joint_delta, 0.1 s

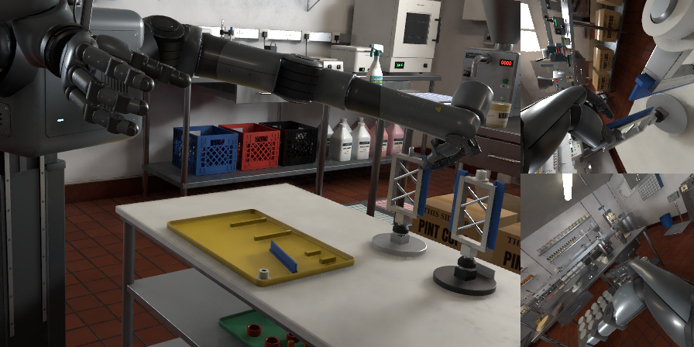R joints -1 82 26 144 -146 80 -33, 511 -280 448, 91 32 -27, 32 -95 -4, 96, tips 17 -13 122, 29 106 123, 6 107 125, -18 107 121. L joints 65 52 -66 32 42 -100 43, 558 620 226, -73 14 -67, -33 -93 16, 9, tips 24 -25 124, 25 -65 124, 6 -36 73, -12 -33 68. Torso joints 657. Base. Camera 940 -792 528, -49 84 -25, 85 52 7

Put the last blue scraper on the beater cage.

L500500500500500500500501t500500500i500497501m500500501r500500500 B500500500
